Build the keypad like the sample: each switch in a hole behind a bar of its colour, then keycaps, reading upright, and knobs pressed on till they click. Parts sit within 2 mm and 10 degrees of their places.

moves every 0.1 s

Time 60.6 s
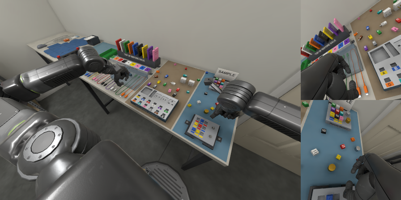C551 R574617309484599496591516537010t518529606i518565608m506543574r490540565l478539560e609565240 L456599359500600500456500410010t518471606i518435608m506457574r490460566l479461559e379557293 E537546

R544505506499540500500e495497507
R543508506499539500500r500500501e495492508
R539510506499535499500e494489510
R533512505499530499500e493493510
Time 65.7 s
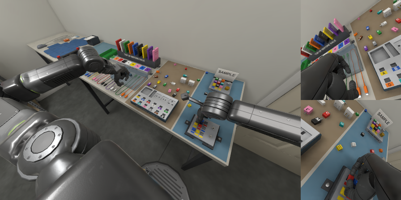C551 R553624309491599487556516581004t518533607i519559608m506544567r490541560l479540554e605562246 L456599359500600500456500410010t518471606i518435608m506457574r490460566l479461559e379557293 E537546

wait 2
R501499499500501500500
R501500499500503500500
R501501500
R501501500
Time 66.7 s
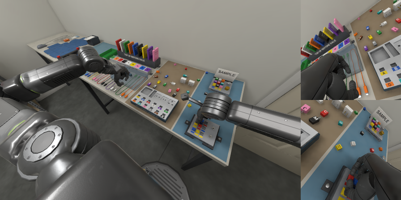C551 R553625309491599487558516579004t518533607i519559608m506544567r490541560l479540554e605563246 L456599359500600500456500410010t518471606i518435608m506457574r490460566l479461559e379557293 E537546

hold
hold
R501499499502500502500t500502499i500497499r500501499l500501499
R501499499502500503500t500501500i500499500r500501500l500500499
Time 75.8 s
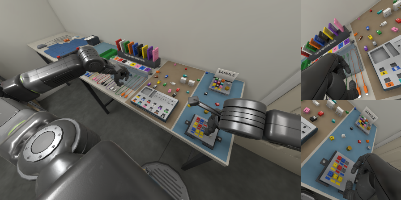C551 R552608290490599488561516578011t518529607i518565608m507543574r490540566l479539559e611554238 L456599359500600500456500410010t518471606i518435608m506457574r490460566l479461559e379557293 E537546

B501511486
B503522471
B505534456
B507543445
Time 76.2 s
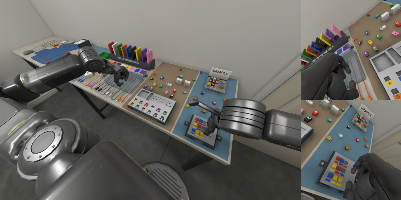C550 R551608291490599488561516578011t518529607i518565608m507543574r490540566l479539559e610555239 L455599359500600500456500410010t518471606i518435608m506457574r490460566l479461559e378557295 E537546

B509551436
B510555431
B510556429
R502500500 B510555428
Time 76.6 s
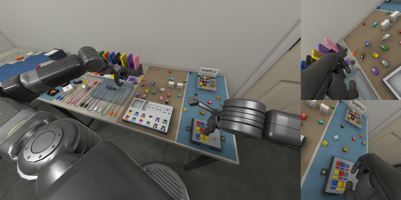C551 R552608290490599488561516578011t518529607i518565608m507543574r490540566l479539559e613554239 L456599359500600500456500410010t518471606i518435608m506457574r490460566l479461559e380557288 E537546

R503500499500500500500 B510552432
B508546441
B506537452
B504527464
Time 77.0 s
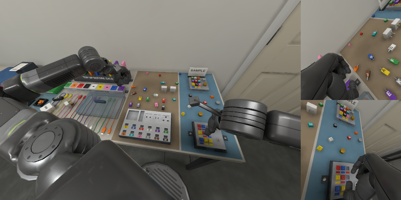C551 R553608289490599487561516577011t518529607i518565608m507543574r490540566l479539559e613554237 L456599358500600499456499410010t518471606i518435608m506457574r490460566l479461559e381557290 E537546

B502516479
hold
hold
hold
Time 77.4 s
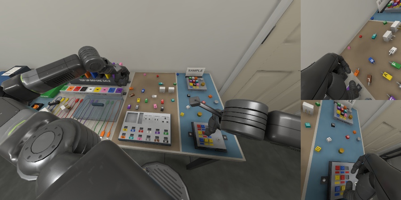C551 R552608290490599488561516578011t518529607i518565608m507543574r490540566l479539559e612555237 L456599358500600500456500410010t518471606i518435608m506457574r490460566l479461559e379557294 E537546

R499499500
hold
hold
hold
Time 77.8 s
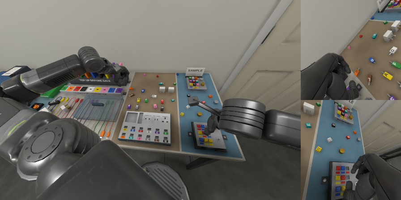C551 R552608290490599487561516578011t518529607i518565608m507543574r490540566l479539559e611554238 L456599359500600500456500410010t518471606i518435608m506457574r490460566l479461559e380557293 E537546

hold
L505499501500501500500
L511501505501503500500
L521503511502506501500
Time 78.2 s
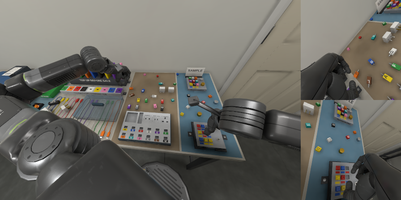C551 R552608290490599487561516578011t518529607i518565608m507543574r490540566l479539559e611554238 L458600360500600500454500411010t518471606i518435608m506457574r490460566l479461559e380557295 E537546

L531504517502508502500
L544506524503512502500
L554508530504515502500
L559509532505516501500
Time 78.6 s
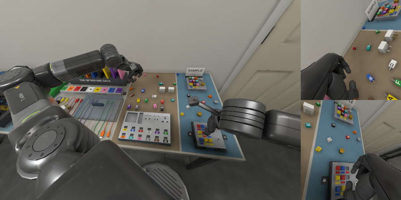C551 R552608290490599487561516578011t518529607i518565608m507543574r490540566l479539559e611554238 L476603370497600505439502420010t518471606i518435608m506457574r490460566l479461559e390556311 E537546

L560510532505516501500
R500499499 L559510532506516501500
L558510532506516501500e547502537
L557511532506516500500e548502532
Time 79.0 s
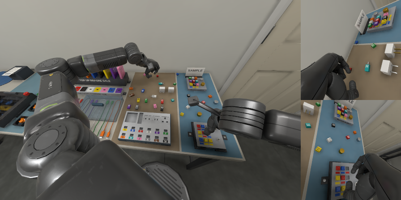C551 R552608290490599487561516578011t518529607i518565608m507543574r490540566l479539559e611554238 L499608384497599512423506436010t518471606i518435608m506457574r490460566l479461559e408557328 E537546

L557511531506516499500e551504529
L557513531506516499500e553508525
L558514532506516499500e557510522
L556514532506515499500
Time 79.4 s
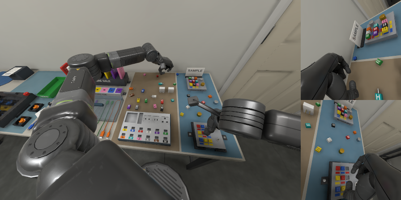C551 R552608290490599487561516578011t518529607i518565608m507543574r490540566l479539559e611554238 L522613397502598518411510455010t518471606i518435608m506457574r490460566l479461559e429560338 E537546

L555517531506515499500
L549518529505514499500
L541519524504512499500
L529518517504508498500
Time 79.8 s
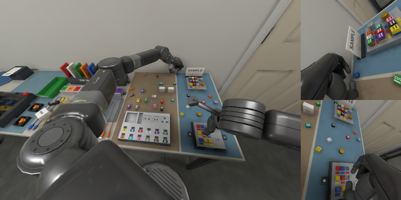C551 R551608290490599487561516578011t518529607i518565608m507543574r490540566l479539559e610554238 L541621407506597523405512473010t518471606i518435608m506457574r490460566l479461559e454567341 E537546

L518517510503505498500
L508515505
L502514502501501500500
L499511502
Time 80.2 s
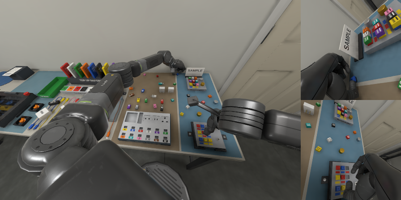C551 R551608290490599488561516578011t518529607i518565608m507543574r490540566l479539559e610554239 L545627409508596525404514477010t518471606i518435608m506457574r490460566l479461559e463572341 E537546

L498509501l499500501
hold
L497501501l499499502
hold
hold
